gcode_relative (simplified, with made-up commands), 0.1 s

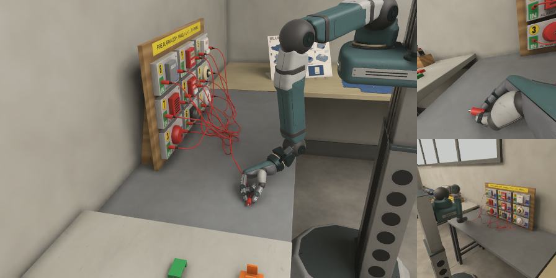R 359 424 812, -6 81 -58, 100 5 -3, 1, tips 16 35 125, 16 60 126, 7 43 70. Base. Camera 155 1236 1442, 34 -83 -45, -93 -36 -4

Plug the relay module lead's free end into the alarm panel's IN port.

G91 G1 X0.3 Y0.1 Z1.3 A0.0 B0.0 C0.0 S0.0
M100 (index) -0.2 -1.2 -1.0
